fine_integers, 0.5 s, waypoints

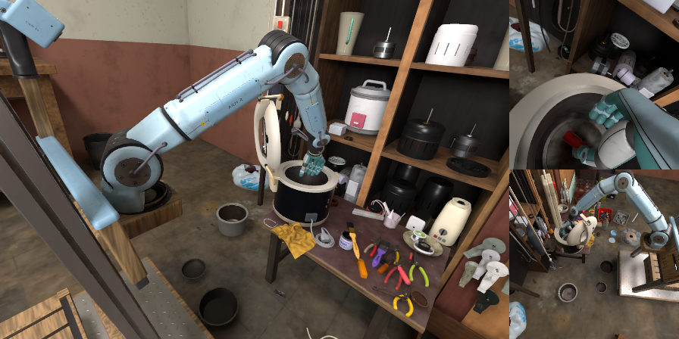R 958 -120 578, -16 18 -97, 98 14 -14, 44, tips 15 17 124, 21 77 125, 4 76 125, -12 77 122, -28 79 109. Camera 84 -601 1078, 66 59 -46, 69 -72 7
95794,-11979,57802,-19156,-21710,-438,4413,1522,1737,12407,2094,7653,12497,410,7647,12498,-1237,7698,12175,-2767,7913,10922

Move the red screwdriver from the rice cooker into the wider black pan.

95275,-11513,46757,-18985,-22146,-361,4435,1549,1716,12383,2091,7658,12494,408,7653,12494,-1242,7731,12171,-2740,7964,10912
